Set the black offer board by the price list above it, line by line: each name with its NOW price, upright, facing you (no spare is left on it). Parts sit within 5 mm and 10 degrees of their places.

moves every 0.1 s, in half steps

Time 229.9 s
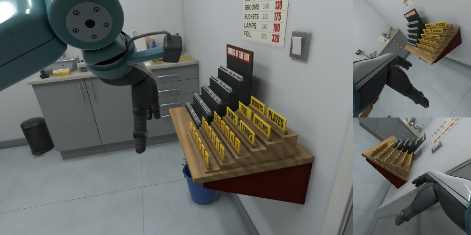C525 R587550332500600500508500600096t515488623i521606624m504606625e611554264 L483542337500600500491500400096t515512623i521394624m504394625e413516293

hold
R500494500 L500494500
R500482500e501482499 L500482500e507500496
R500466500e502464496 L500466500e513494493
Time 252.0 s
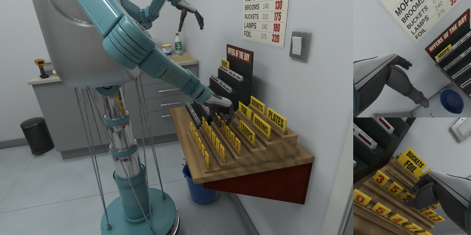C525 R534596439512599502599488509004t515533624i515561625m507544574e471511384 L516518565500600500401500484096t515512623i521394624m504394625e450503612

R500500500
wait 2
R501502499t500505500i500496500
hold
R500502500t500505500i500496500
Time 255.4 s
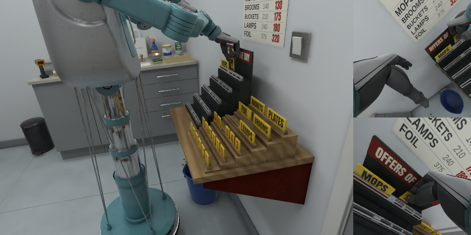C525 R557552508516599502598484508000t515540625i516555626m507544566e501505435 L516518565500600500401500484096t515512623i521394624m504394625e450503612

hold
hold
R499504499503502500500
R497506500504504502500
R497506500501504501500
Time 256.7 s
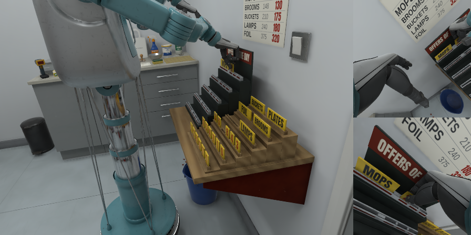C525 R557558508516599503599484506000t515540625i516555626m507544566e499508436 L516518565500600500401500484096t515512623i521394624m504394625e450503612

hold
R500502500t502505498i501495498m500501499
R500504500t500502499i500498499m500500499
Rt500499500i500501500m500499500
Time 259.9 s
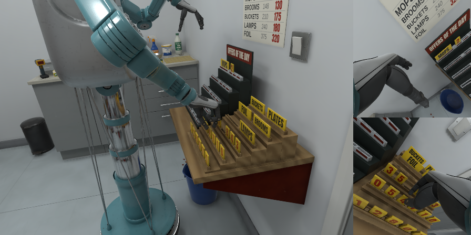C525 R522597437512599501599488508005t515532625i516561626m506543574e467508380 L516518565500600500401500484096t515512623i521394624m504394625e450502612

R500530500
R499514501
R500506500
hold
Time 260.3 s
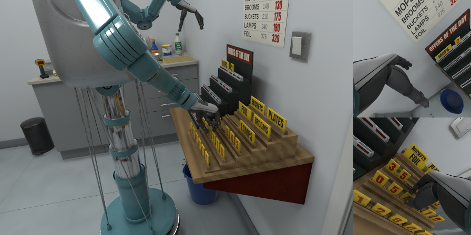C525 R522600437512599501599488508005t515532625i516561626m506543574e467510381 L516518565500600500401500484096t515512623i521394624m504394625e450503612

hold
hold
R500502500t500506500i500494500
hold
R500502500t501506500i501493500
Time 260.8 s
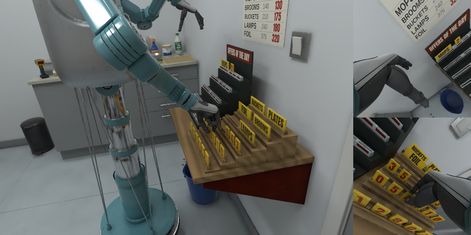C525 R522600437512599501599488508000t515537625i516556626m506543574e467511381 L516518565500600500401500484096t515512623i521394624m504394625e450503612

R500502500t500506500i501494500
Rt500506499i501495499
R500498500t501503498i501495498
R500488500t501506497i501493497m500500497
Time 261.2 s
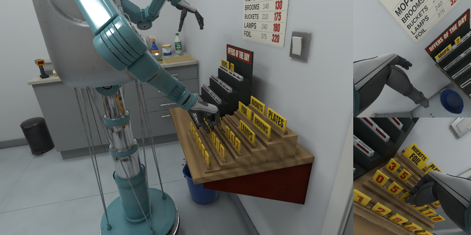C525 R522600437512599501599488508000t515537625i517551626m506543574e467511381 L516518565500600500401500484096t515512623i521394624m504394625e450503612

R500474500i500496498
R501454501i500498499m500500497
R504436504m500500497
R511420517
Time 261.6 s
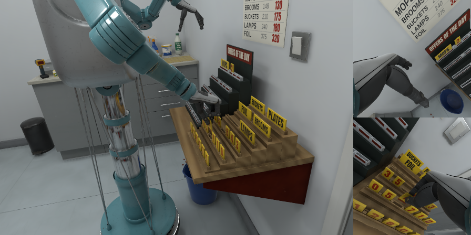C525 R522589438512599501599488508000t515536625i517550625m506543569e467506378 L516518565500600500401500484096t515512623i521394624m504394625e450503612

R520412533m500500497e521470493
R529416547e532480508
R537422559500500497500m500500497e539492521
R541430569
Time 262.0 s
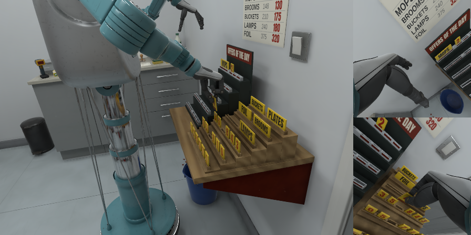C525 R529571448513599501599487508000t515536625i517550625m506543566e473502379 L516518565500600500401500484096t515512623i521394624m504394625e450503612

R544438572
R546444577
R549448580500500497500
R550452582
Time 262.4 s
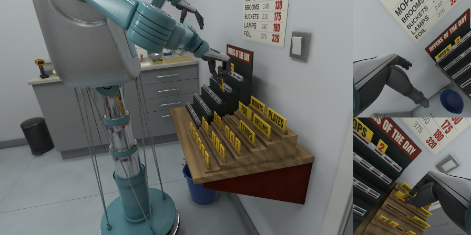C525 R539560465514599501599486508000t515536625i517550625m506543565e484504391 L516518565500600500401500484096t515512623i521394624m504394625e450503612

R550456582e553500573
R550462585501500499500e552496578
R552466586e548496582
R552470586500500497500e540496586
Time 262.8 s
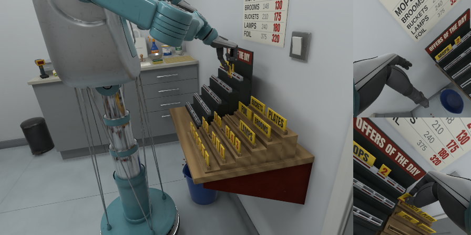C525 R550552483515599502599485508000t515536625i517550625m506543565e495504407 L516518565500600500401500484096t515512623i521394624m504394625e450503612

R552474583e535494586
R544488572e525494576
R533500557t502509497i500499499m500501500
R520510533
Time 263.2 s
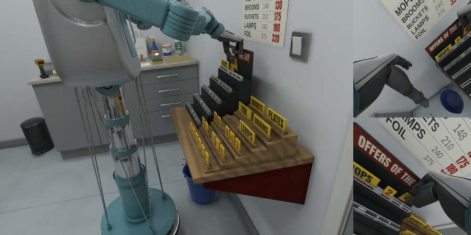C525 R558550497515599501598485508000t515536625i517551625m506544565e501503424 L516518566500600500401500484096t515512623i521394624m504394625e450502612

R508516512
R500514500
R499508499501500499500
hold
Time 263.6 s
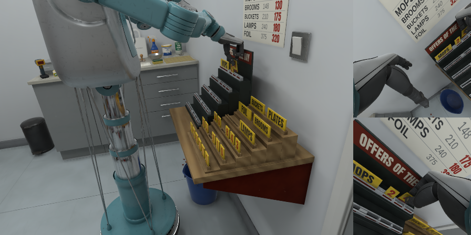C525 R559552497516599502598484508000t515536625i517551625m506544565e500504426 L516518565500600500401500484096t515512623i521394624m504394625e450502612

hold
hold
R503504500500502506500
R506508500498504513500
R504510502498504510500
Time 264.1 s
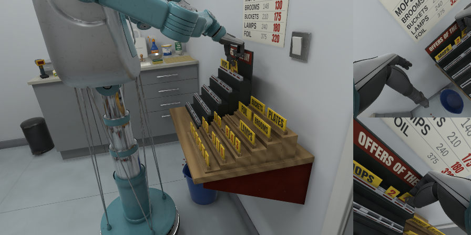C525 R559553497512599501599488507000t515536625i517551625m506544565e501504427 L516518565500600500401500484096t515512623i521394624m504394625e450502612

R501514501
R500520500
R500522500
R500518500
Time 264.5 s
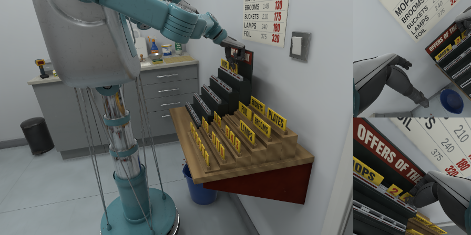C525 R559557498510599501599490506000t515536625i517551625m506544565e500505428 L516518565500600500401500484096t515512623i521394624m504394625e450502612

R500512500
hold
hold
hold
R500502500t501505499i500499500
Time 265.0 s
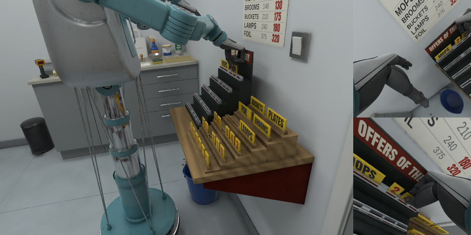C525 R559558498510599501599490506000t515536625i517551625m506544565e500506428 L516518565500600500401500484096t515512623i521394624m504394625e450502612

Rt500499500i500501500
hold
R499502499t500498500i500501500
R499500499t500499500i499504501
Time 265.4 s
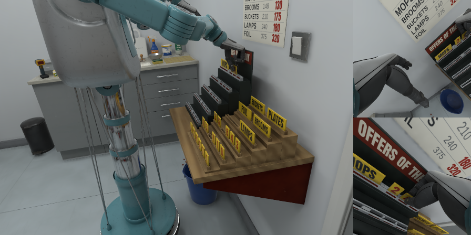C525 R559558497511599501599489506000t515534625i517550625m506544565e500506428 L516518565500600500401500484096t515512623i521394624m504394625e450502612

R497500500t500498499i499505501
R497496500t500493500i497517502m500499503
R497490500t500495500i498516500m500500506
R499476499t500498500i499511499m500500506
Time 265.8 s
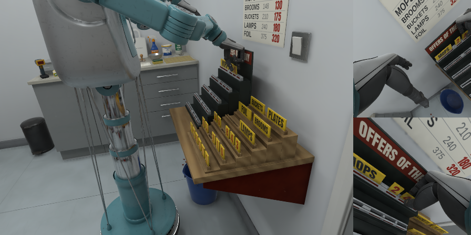C525 R559557497510599501599490506009t515529625i515562628m506543569e500506428 L516518565500600500401500484096t515512623i521394624m504394625e450502612

R499466499t500502500i500501498m500500502
R497460494t500504500i500498499m500500502
R495462486i500498500m500500502e508480479
R482484464e498490458
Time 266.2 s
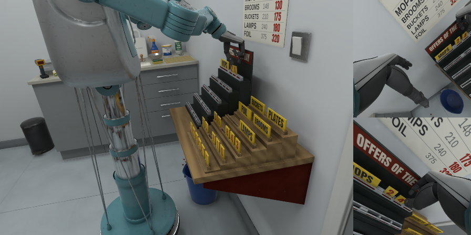C525 R558550496511599501599489506006t515532625i515562625m506544573e501503425 L516518566500600500401500484096t515512623i521394624m504394625e450503612

R467510440m500500502e483504436
R458532424m500500501e471514420
R455544418e462516417
R455552418500498500500e457514420
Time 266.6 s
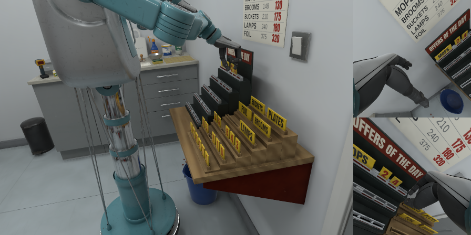C525 R550555481511599501599489506005t515532625i515561625m506544574e496505410 L516518565500600500401500484096t515512623i521394624m504394625e450503612

R455554421e455510424
R457558423e453508431
R459562426500500500500e452508438
R459568428e452506447
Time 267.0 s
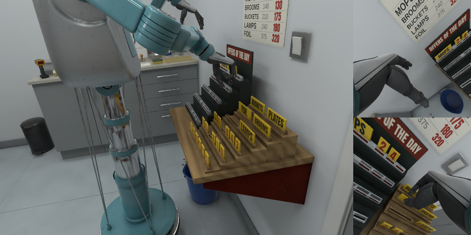C525 R541567465511599501599489507005t515532625i515561625m506544574e486507395 L516518565500600500401500484096t515512623i521394624m504394625e450502612

R462572431499498499500
R467578440
R471584450
R482580467
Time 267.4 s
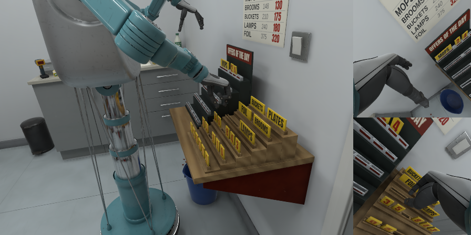C525 R534584452512599501599488508005t515532625i515561625m506544574e476509388 L516518565500600500401500484096t515512623i521394624m504394625e450502612

R492570486
R497550497
R500530500e501510510
R500514500
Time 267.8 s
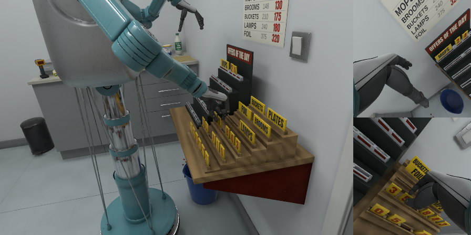C525 R533595450512599501599488508005t515532625i515561625m506544574e474514390 L516518566500600500401500484096t515512623i521394624m504394625e450502612

hold
R500502500
hold
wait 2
R500502500t500506500i500495500
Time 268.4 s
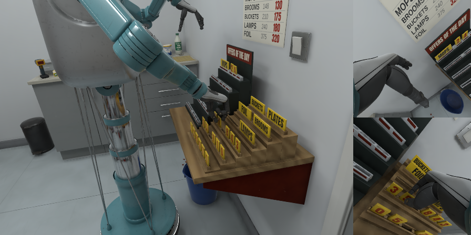C525 R533596450512599501599488508005t515533625i515561626m506544574e475514390 L516518565500600500401500484096t515512623i521394624m504394625e450502612

R500504500
Rt500506500i501494500
Rt500506500i501494500
Rt500505500i501494500
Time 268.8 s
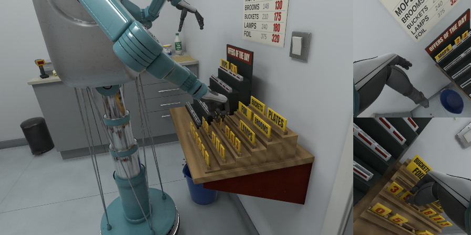C525 R533596450512599501599488508000t515539625i516555627m506544574e475514390 L516518565500600500401500484096t515512623i521394624m504394625e450502612

R500498500t500503498i500496498
R501488499t501506497i501493497m500500497
R501476499i501496498
R500456500i500498498m500500497
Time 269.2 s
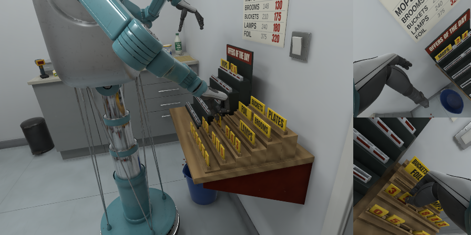C525 R533593450512599501599488507000t515537625i517551625m506544571e475513389 L516518565500600500401500484096t515512623i521394624m504394625e450502612

R501436504i500499499m500500497
R510420513
R518410522501500499500i500499499m500500497e523466492
R527410535e532470505
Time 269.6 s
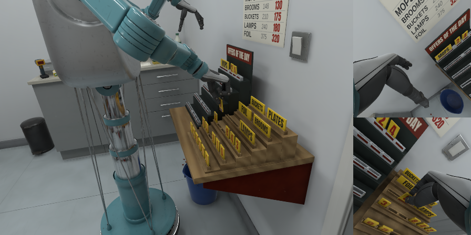C525 R535575453513599501599487507000t515537625i517551625m506544568e477507386 L516518565500600500401500484096t515512623i521394624m504394625e450503612

R534416547500500497500i500499499m500500497e538480522
R542424559
R547432563
R552442569500500497500
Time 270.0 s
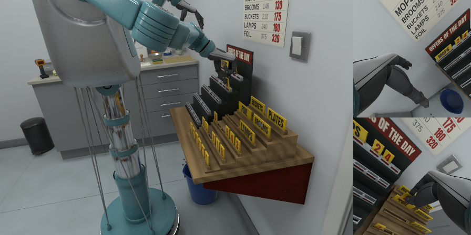C525 R544560466514599501599486507000t515537625i517551625m506544566e486504393 L516518565500600500401500484096t515512623i521394624m504394625e450502612

R555448572
R556456573500500497500
R553462573e545490573
R549474566e537490567
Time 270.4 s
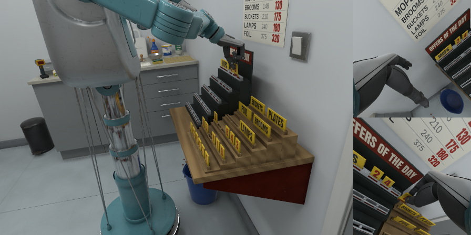C525 R556551481515599501599485507000t515537625i517551625m506544566e496503408 L516518565500600500401500484096t515512623i521394624m504394625e450502612

R540486553e526492556
R523502533501500499500
R510512513
R501514501
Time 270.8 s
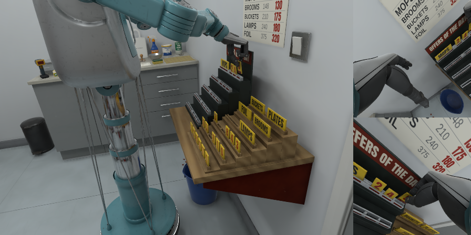C525 R561552487516599502598484507000t515537625i517551625m506544566e499503417 L516518565500600500401500484096t515512623i521394624m504394625e450503612

hold
hold
hold
R501506499501504504500
R501510499501508510500
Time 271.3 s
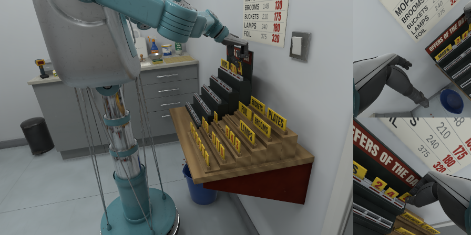C525 R561552487515599502599485506000t515537625i517551625m506544566e499503417 L516518565500600500401500484096t515512623i521394624m504394625e450503612

R501508501503506509500
R501504501t502509498i500499499
R500506500
R499510499
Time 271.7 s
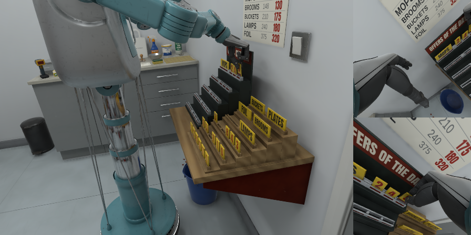C525 R561554487511599503599489503000t515537625i517552626m506544566e499504418 L516518565500600500401500484096t515512623i521394624m504394625e450503612

R500516500
R501522501
R501518501
R501512499
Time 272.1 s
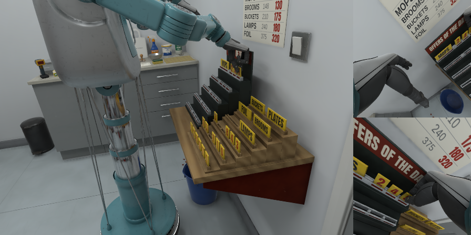C525 R561558487511599503599489504000t515537625i517552626m506544566e498505419 L516518565500600500401500484096t515512623i521394624m504394625e450503612

hold
hold
R500502500t502506498i500499499
R500504500t501502499i500500501
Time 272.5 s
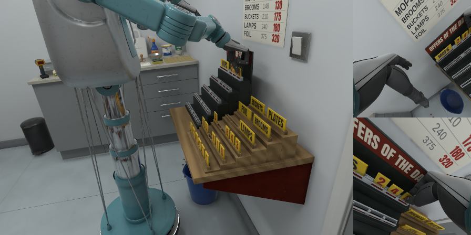C525 R561558487511599503599489504000t515537625i517552626m506544566e498505419 L516518565500600500401500484096t515512623i521394624m504394625e450503612

Rt500499500i500501500
R499502499i500501500
R497500500t500498500i500501500
R497498500t500497500i500502501
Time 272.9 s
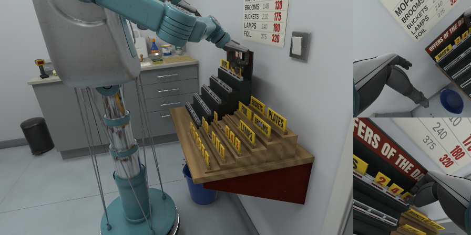C525 R560558487511599503599489504000t515536625i516554626m506544566e498506419 L516518565500600500401500484096t515512623i521394624m504394625e450503612

R499494499t500495500i499506501m500500501
R499488499t500494500i499508500m500500505
R500476500t500498499m500500506
R500466500t500501499i500503498m500500506
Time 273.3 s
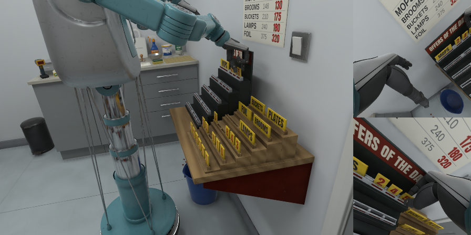C525 R560556487511599503599489504006t515530625i516560627m506544570e498505418 L516518565500600500401500484096t515512623i521394624m504394625e450503612

R502464490m500500502
R501470475m500500502
R503490445499500501500e493482452
R506508417
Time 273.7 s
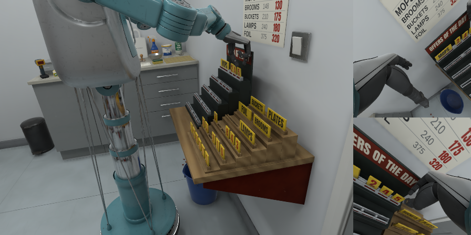C525 R560550481511599502599489504005t515532624i516561625m506544574e498502413 L516518566500600500401500484096t515512623i521394624m504394625e450502612

R507522400499498501500
R504530394
R504532394
R505536395499498501500e463486435
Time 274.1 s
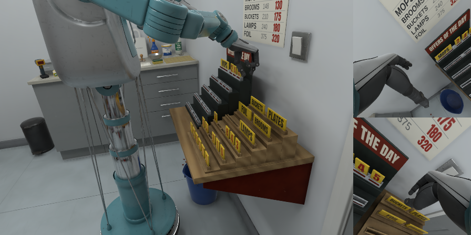C525 R562556459511599502599489505005t515532624i516561625m506544574e491500397 L516518565500600500401500484096t515512623i521394624m504394625e450502612

R507540397
R507544397
R505548401500500503500
R505554404
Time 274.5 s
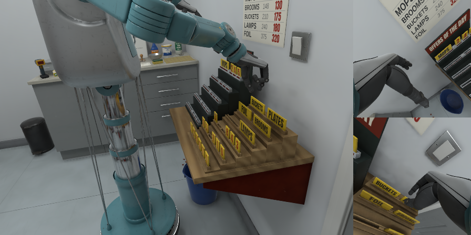C525 R563565438509600501599491506005t515532624i516561625m506544574e484498386 L516518565500600500401500484096t515512623i521394624m504394625e450502612

R505562412499498501500
R503570425
R503572451
R501570477e504526518
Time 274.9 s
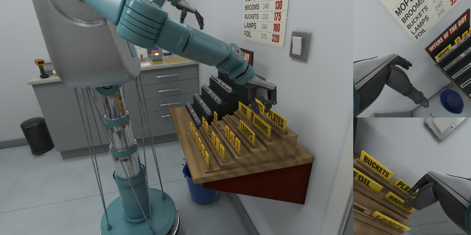C525 R564579422508600501599492507005t515532624i516561625m506544574e480501385 L516518565500600500401500484096t515512623i521394624m504394625e450502612

R500554494
R500532500
R500516500
hold
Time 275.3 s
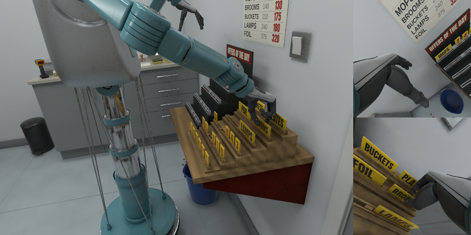C525 R564587421508600501599491507005t515532624i516561625m506544574e481505388 L516518565500600500401500484096t515512623i521394624m504394625e450503612

R500502500
hold
hold
hold
R501500499t500504500i500496500
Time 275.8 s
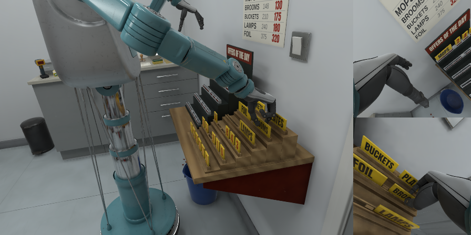C525 R564588421509600501599491507005t515532624i516561625m506544574e481505388 L516518565500600500401500484096t515512623i521394624m504394625e450503612

R503502500
Rt500504500i500496500
R500502500t500504500i501496500
Rt500504500i501496500
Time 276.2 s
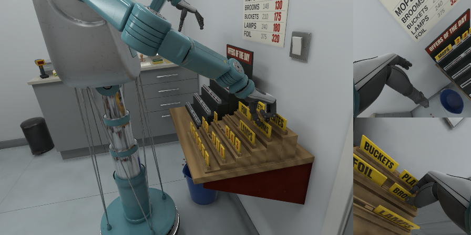C525 R564588421509600501599491507000t515538624i516556625m506544574e481505388 L516518565500600500401500484096t515512623i521394624m504394625e450503612

R500498500t500504500i501495500
R500486500t500500499i500498500
R499472501t500504498i500496498m500500499
R498450504t501506498i501495498m500500497
